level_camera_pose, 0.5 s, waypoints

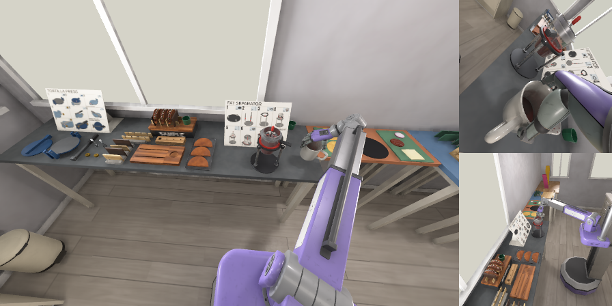R 472 640 616, 5 99 13, -97 2 23, 92, tips 15 -6 122, 21 105 118, 4 98 123, -13 95 120, -28 94 102. Base. Head 5 48. Camera 780, 0 74 67, 100 0 0
R618660404505599513403502523092t500500500i500500500m500500500r500500500l500500500 B500500500 E500500

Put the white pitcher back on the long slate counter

R623672403500600499402500518077t500540499i498483504m501483500r501494500
